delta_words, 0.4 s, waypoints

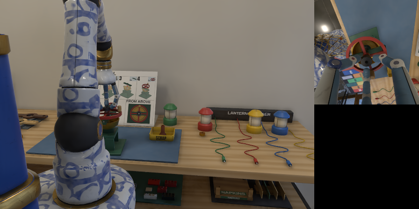R -204 307 1041, 1 100 0, 78 -1 62, 34, tips 0 -25 147, 22 12 146, -21 12 147. Base. Camera 503, 0 28 96, 100 0 0

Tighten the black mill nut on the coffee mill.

R right 0 ccw 54 open 1t500500500i500500500m500500500
